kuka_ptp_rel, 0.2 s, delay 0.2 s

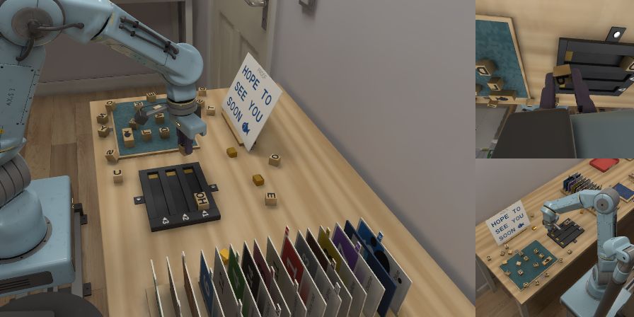R joints 41 22 56 117 -40 62 -7, 466 22 63, 0 -1 -100, 29 -96 1, 23. Torso joints 372. Camera 302 -829 632, 27 77 -58, 95 -30 5

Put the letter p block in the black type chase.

PTP_REL {A1 -1.00, A2 -0.79, A3 -6.05, A4 -0.94, A5 2.99, A6 -0.64, A7 16.24}
GRIP(17.3)
